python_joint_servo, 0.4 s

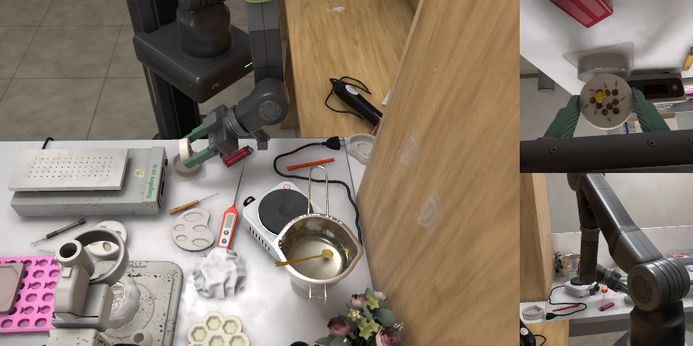R joints 17 55 112 -60 61 -14, 329 -294 59, -52 -63 -58, 77 -64 0, 63. Torso joints 419. Camera 884 -657 789, -42 46 -78, 72 69 1
arm.servo_j([0.301, 0.959, 1.949, -1.046, 1.057, -0.244])
arm.gripper.move(0.063)
torso.move(0.419)

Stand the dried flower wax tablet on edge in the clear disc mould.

arm.servo_j([0.304, 1.004, 1.944, -1.065, 1.039, -0.209])
arm.gripper.move(0.055)
